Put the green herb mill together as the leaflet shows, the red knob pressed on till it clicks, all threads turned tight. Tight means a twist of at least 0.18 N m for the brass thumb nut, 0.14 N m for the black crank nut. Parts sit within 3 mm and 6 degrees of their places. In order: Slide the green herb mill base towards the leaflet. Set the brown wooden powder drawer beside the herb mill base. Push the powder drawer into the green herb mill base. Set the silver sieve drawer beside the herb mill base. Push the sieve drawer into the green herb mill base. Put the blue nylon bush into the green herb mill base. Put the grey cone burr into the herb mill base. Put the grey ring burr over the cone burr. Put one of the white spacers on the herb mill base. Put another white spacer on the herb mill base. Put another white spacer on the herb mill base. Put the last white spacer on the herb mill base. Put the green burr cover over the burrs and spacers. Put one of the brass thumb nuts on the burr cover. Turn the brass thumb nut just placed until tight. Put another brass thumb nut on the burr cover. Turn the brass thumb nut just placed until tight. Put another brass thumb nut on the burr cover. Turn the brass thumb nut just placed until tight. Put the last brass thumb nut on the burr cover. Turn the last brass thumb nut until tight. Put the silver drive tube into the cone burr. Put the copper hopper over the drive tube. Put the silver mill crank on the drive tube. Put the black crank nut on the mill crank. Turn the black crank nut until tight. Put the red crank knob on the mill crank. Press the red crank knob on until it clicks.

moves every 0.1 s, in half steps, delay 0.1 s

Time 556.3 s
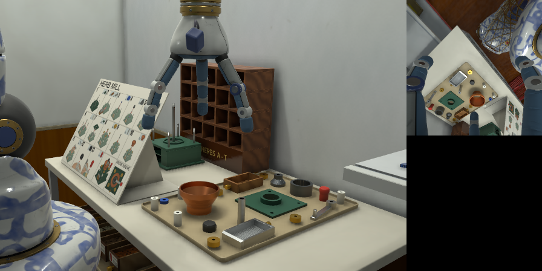C513 R499526404500600501417500555142t500418647i571541647m429541647e422446382

hold
B501503498
B503511491
B506522482
B508532474
B511541466
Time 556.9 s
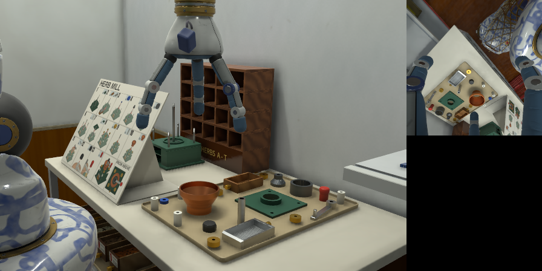C513 R496526406500600501419500558142t500418647i571541647m429541647e419446386

B514548460
B516554455
B516558453
B517559452
B517557453
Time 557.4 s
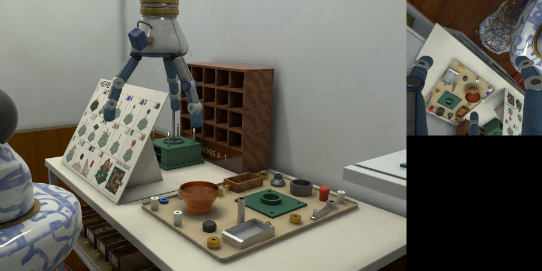C513 R482526416500600501429500570142t500418647i571541647m429541647e404446406

B516554455
B513548460
B511542466
B509533473
B506522482
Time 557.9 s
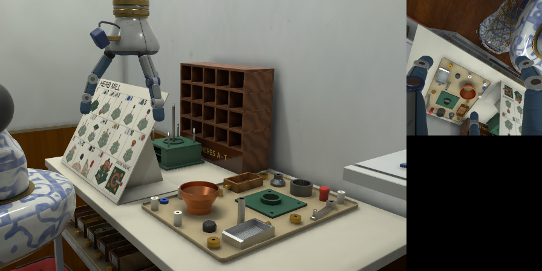C513 R470526427500600501439500580142t500418647i571541647m429541647e391446429

B503511491
hold
hold
hold
hold
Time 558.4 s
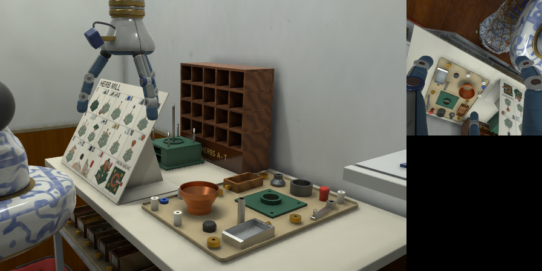C513 R468526429500600501441500581142t500418647i571541647m429541647e389446435

R521502524t500501500i499500500m501500500
R543506551t500507500i494497500m506497500
R566510578t500512500i490494500m510494500
R577512593t500511500i491494500m509494500
R585514603t500508499i491495499m509495499
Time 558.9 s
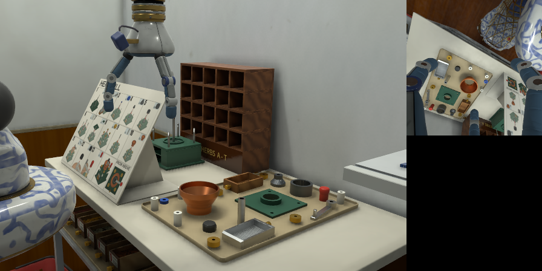C513 R478528440500600500441500581128t500428647i562536647m438536647e397445439

R588514606t500506500i491495500m509495500
R587514608t500505500i490495500m509495500
R584516607501500498500t500506500i490494500m510494500
R578518612t500507500i490494500m510494500
R572520618t500508500i490494500m510494500
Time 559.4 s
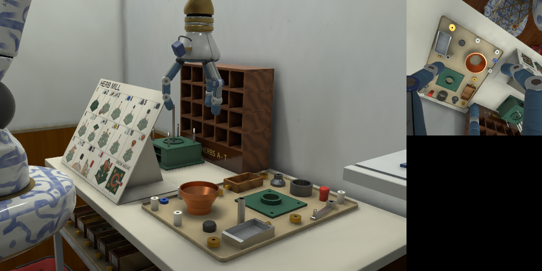C513 R500531468499600500441500581099t500438647i548528647m452528647e420450452

R559522623t500508500i490494500m510494500
R542526629t500508500i490494500m510494500
R524528630t500508500i490494500m510494500
R507532632t500508500i491495500m509495500
R488532631t500511500i495497500m505497500
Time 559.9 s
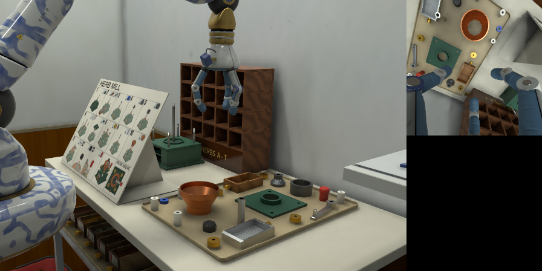C513 R511538501499600500441500581068t500451647i533519647m466519647e436461468

R474532632t500512500i497498500m504498500
R464530629m501499500
R456530627t500510498i485491495m515491495e491536566
R446528624t500502500i499500500m501500500
R439524620t500506499i494497498m506497498
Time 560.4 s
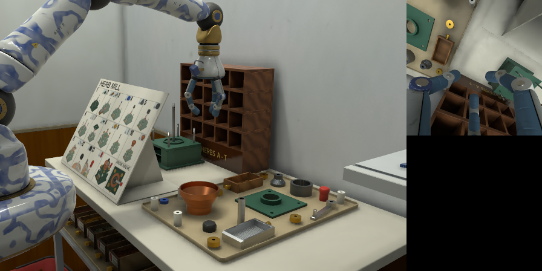C513 R502547535500600500441500581041t500467646i523513645m477513645e438471484

R439520606t500500501i507504502m494504502
R443518592i505503501
R454512571
R468508550
R482504528
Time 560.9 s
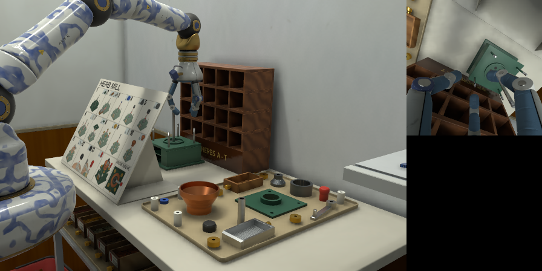C513 R488551559500600500441500581049t500467647i528516646m472516647e435479497

R490502516
R497500505500500500500
hold
hold
hold
hold
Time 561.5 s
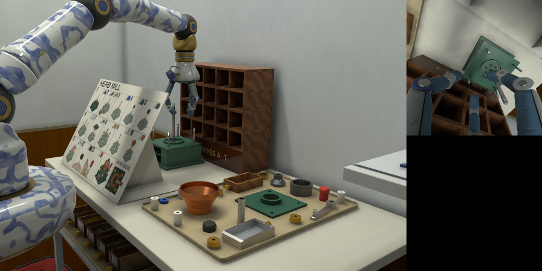C513 R486552562500600500441500581049t500467647i528517646m472516647e434481500

R484512514t500503500i498499500m503498500
R470524529t500509500i493496500m508495500
R464526536t500512500i490494500m510494500
R468520535t500506500i491495500m505497500
R473514530t500505500i496497500m504497500
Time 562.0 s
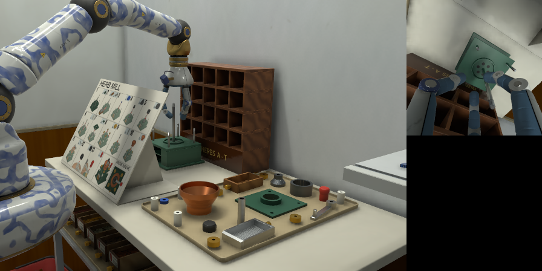C513 R480556567500600500441500581031t500477647i521512647m480512647e432483502

R478510527t500504499i497498499m505497498
R487506517t500512495i488493494m515492493
R496500507t500501500i499499500m501500500
Rt500497502
Rt500494502i505503503
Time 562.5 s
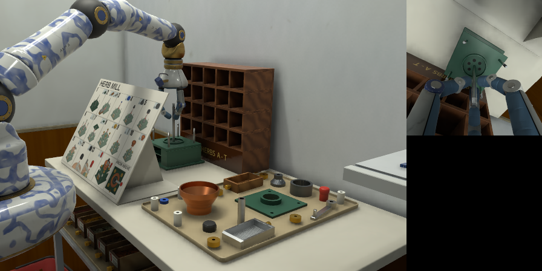C513 R476558572500600500441500581015t500484645i514508645m488507644e431486505

Rt500501500i500500501m500500501
Rt500505500i496498500m503498500
Ri496498500m504498500
Rt500504500i496498500m504498500
Rt500505500i496498500m504498500
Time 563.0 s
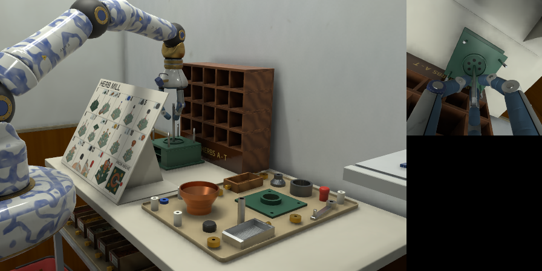C513 R476558572500600500441500581014t500485647i514508646m487508646e431486505

Rt500505500i496498500m504497500
Rt500505500i496498500m504497500
Rt500499500i496498500m504497500
Ri500500499m504497500
Rt500508496i491495495m508495495
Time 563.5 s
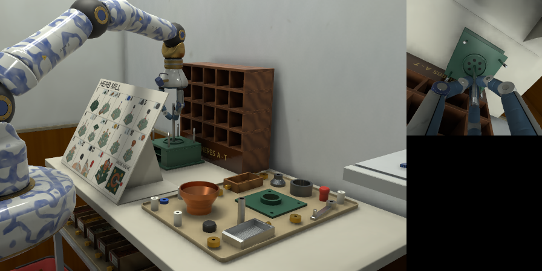C513 R476557572500600500441500581006t500488647i510506647m491505647e431486505

Rt500521488i477487482m523487482
Rt500525485i472484477m528485476
hold
R498494499
R499488498i474483478m526485478
R497484497t500524484i472482476m528484475
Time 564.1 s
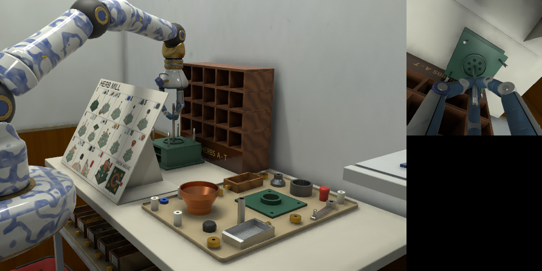C513 R477558572500600500441500581001t500491646i508506646m493504646e431486505

R497480497t500527482i469480472m531482471
R497476495t500529479i467479467m533481466
R497472495t500531477i465478465m535480464
R497468495
R494472492i475477470m533484466
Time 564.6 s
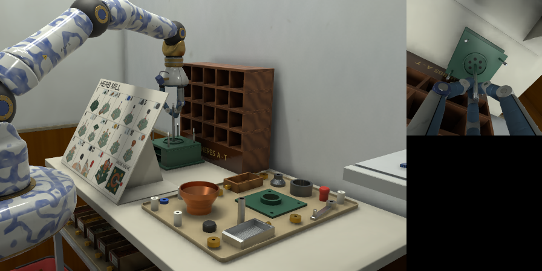C513 R477555572500600500441500581000t500493645i495507641m495498643e431486505

R491484494500500500500i483478475m533487469
Rt500498501i516496509m499507504
Ri515495509m502506504
hold
Rt500510495i501487497m513500494
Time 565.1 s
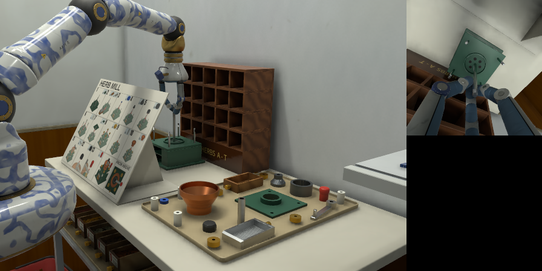C513 R477553571501600500441500581006t500489647i494510643m490498647e430484504

Rt500522486i486479482m529491478
R499498498500500500500t500530477i476473467m539486462
hold
Rt500528479i483475474m536490467
Ri485476476m536491468
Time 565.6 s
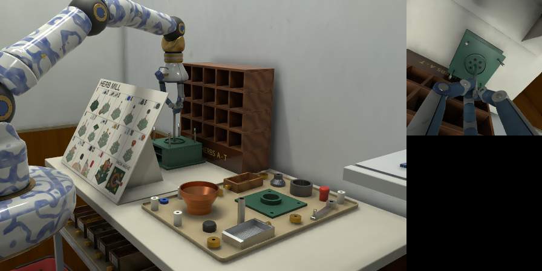C513 R477553571501600500441501581006t500494644i486507637m492492643e430485504

hold
R498498499500500500500
Rt500526480
R500498500i486476476m536493468
hold
R500498500500500500500t500525480i487477476m535493468
hold
Rt500524480i488478476m534494469
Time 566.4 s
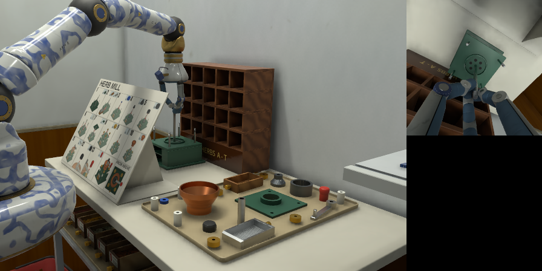C513 R477553571501600499441501581006t500495644i485508637m491492643e430485505

R498498499m533494469
Rt500523480i487481476m531491469
R498496501t500516486i491484482m525494476
R495494503504500501500t500495497i513494499m506505494
R495492505t500474504i536510511m483520505
Rt500470506i544516514m475525508
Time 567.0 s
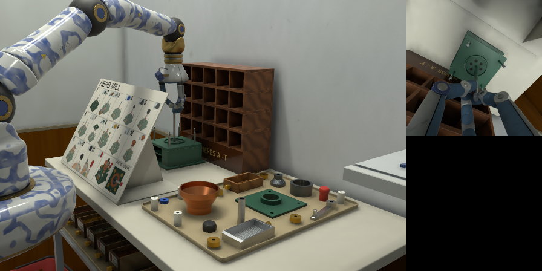C513 R477554571501600499441501581009t500496640i484508631m489489639e430485504

R498496499499502502500i543515512
Rt500491501i522504505m490513503
R501500502t500499500i507497501m500507501
Ri498495500m503503500
R505500495m503500500
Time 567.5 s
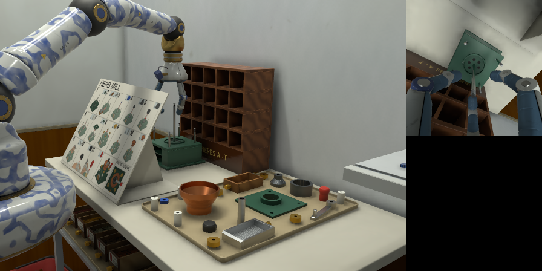C513 R476552572500600500442500581054t500468646i531520646m468516647e431485505

R512500485t500501500i497498500
R517500475i498498500
R516502471m502500500
R511504468m502500500
R501506463t500500501
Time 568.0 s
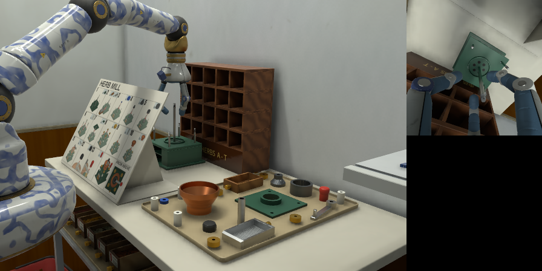C513 R479553568500600500442500581048t500469646i527516646m471516647e431483502

R496506460m501499500
R492506459
R494506469t500501500m501499500
hold
hold
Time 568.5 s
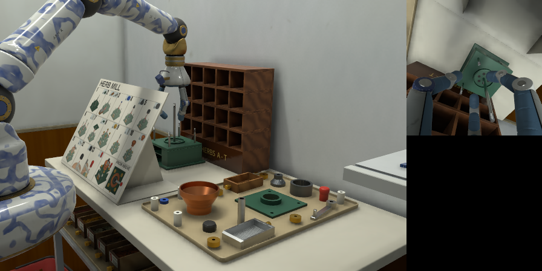C513 R479555558500600500442500582046t500469647i527516646m473515647e429474496

hold
hold
Rt500493501i505503502m494504501
Rt500470503i526514504m474515503
Rt500443494i550528495m450529494
Rt500435481i558533482m442534482
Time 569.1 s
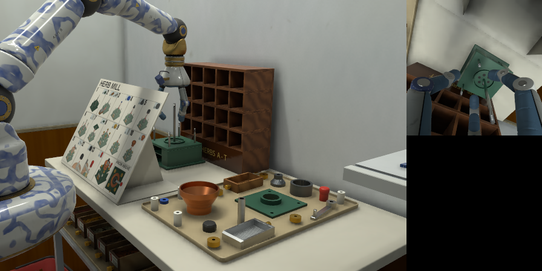C513 R479555558500600500442500581065t500459649i535520649m465520649e429474496

Rt500454479i544525479m456525479
Rt500477485i523514484
Rm491505492
Rt500494494
Rt500494494
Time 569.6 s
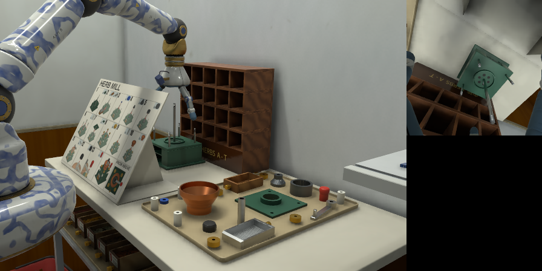C513 R479555558500600500442500581142t500396633i594555630m405554630e429474496

hold
Rt500500499i499499501m501500501
R502506501502500501500t500507506i494496505m507496505
R504516501505500503500t500512510i489493508m512493509
R506522502507500504500t500512510i490494507m511494508
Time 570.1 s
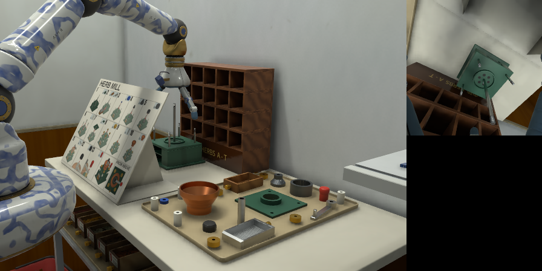C513 R479556558500600501442499581142t500395631i592553632m408553632e429474496

R506524502507500504500t500513509i491495506m510494507
R506524502507500504500t500505504i494496505
R506524502507500506500t500504503i495497504m505497504
R506524502507500506500t500503502i496498503m503498503
R506524502505500503500t500507503i491495505m508495505
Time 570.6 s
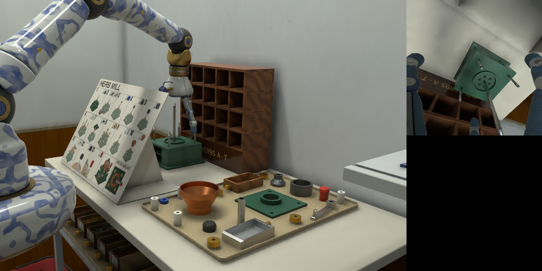C513 R480562559495600507442492581142t500408641i580546641m421546641e432476495

R506524502505500503500t500500499i499500500m501500500
R506524502507500504500t500504502i493496504m508495504
R506520502505500503500t500515505i479488507m522487507
R504514501503500503500t500498499i503501499m497501499
R500508500t500495499i507504497m492505497
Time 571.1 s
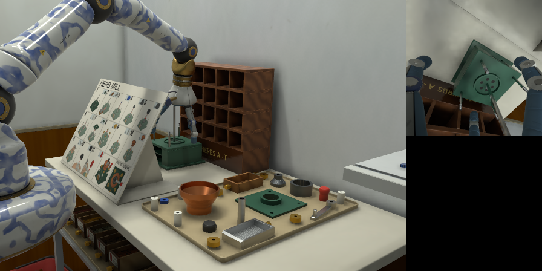C513 R482568560492599511443486581136t500420646i565538648m436537648e436478495

Rt500491497i512507495m487508495
Rm495503497
hold
Rm499501499
hold
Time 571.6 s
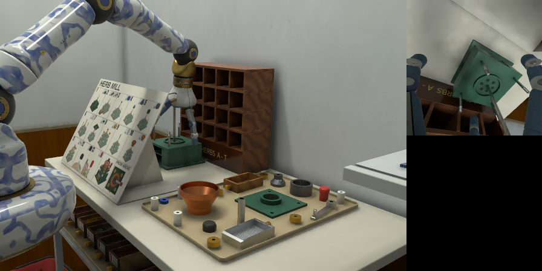C513 R482569559491599512443485581142t500410642i577544643m423544643e436478495

Rt500501500
R505504503t500498498i502501498m498501498
R510510509
R511516511t500498499m498501499
R510518511
R506522510
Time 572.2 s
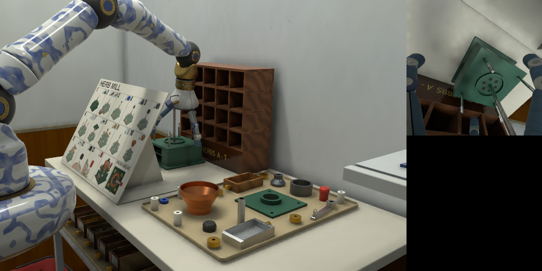C513 R483571561491599512443485581142t500409641i578545641m421546641e438481496

R504526509
R500528506
R499528504
R497528503
R498526501
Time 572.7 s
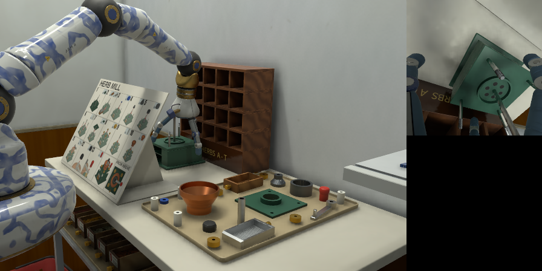C513 R484578563491599512443485581142t500409641i579545641m420546641e439485499

R498522501
R500522500
R500516500
hold
hold
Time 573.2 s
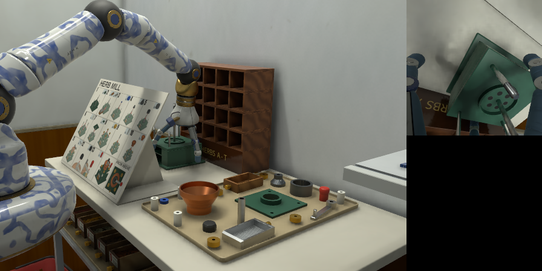C513 R484583563491599512443485581142t500409641i579545641m420546641e440488500

hold
Rt500499500i497499503m502498502
Rt500512506i484491506m514492506
Rt500515507i476486509m522487509
Rt500532511i480488507m527485508
Rt500540509i489494502m528486507
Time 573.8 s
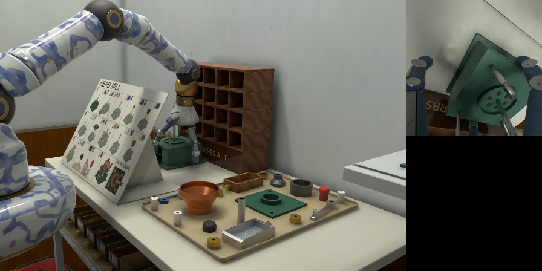C513 R483583564491599512443485581142t500421647i571539645m428539645e440488500

Rt500541505i482492504m528488506
R501502496500502500500t500538499i480493504m526490505
Rt500527496m525491505
R502500494t500519494
Rt500523492
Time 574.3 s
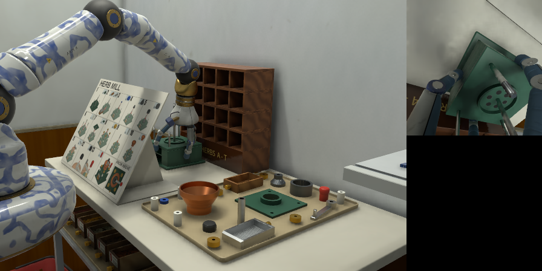C513 R484583564492599513443485581111t500470654i572538644m431538646e440487500

Rt500530488i479492505m524488506
hold
hold
R498494501
R497490503
R497486503
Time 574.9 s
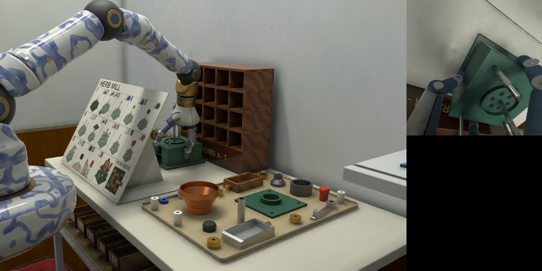C513 R484584563492599512443486581108t500476652i572540644m431539646e440487500

R495482503
R495480503t500521489
R495478503t500525487i479492505
Rt500528485m524491506
Rt500534481i480494505m524492505
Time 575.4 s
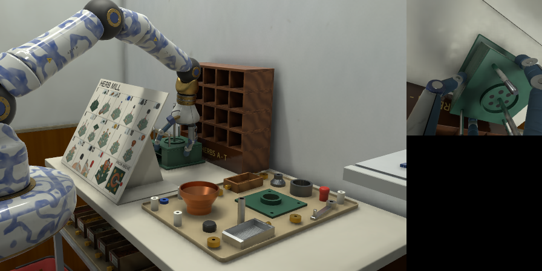C513 R484582563492599511443487581105t500478650i572538644m430536647e440487500

Rt500538477i479493505m524490505
hold
R492486508t500519491i484494505m511497503
R491494510t500529483i459479505m537482505
R493502511t500542469i436466495m561468496
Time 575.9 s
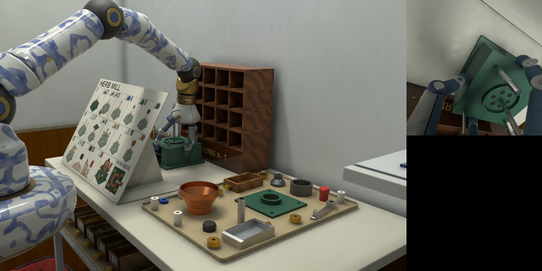C513 R484582562492599511444487581103t500481649i571539644m430537647e440487499

R494508509t500546463i429462490m570464491
R493512511i429468489m570466490
Rt500541466i429475489m570469490
Rt500540468i429475489
Rt500540468i430470488m569468490
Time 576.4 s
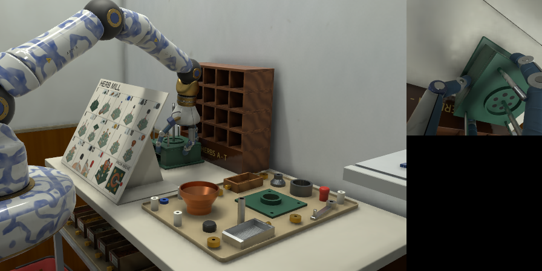C513 R485583562492599512443486581094t500487647i569530645m431532647e441487499

hold
hold
hold
hold
hold
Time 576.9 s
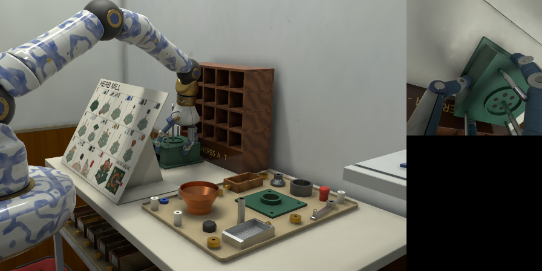C513 R484583563492599512443486581094t500487647i569530646m431532647e440487500

R495500505
R497492503
R497486503
R497480503
R497474503
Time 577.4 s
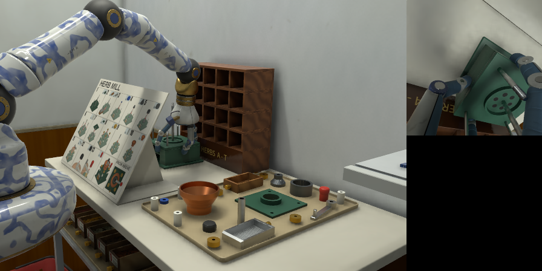C513 R484583563492599511443486581094t500487647i569530646m431532647e440487500

R497470503e492488498
R499466504
R499464504
R499466502
hold
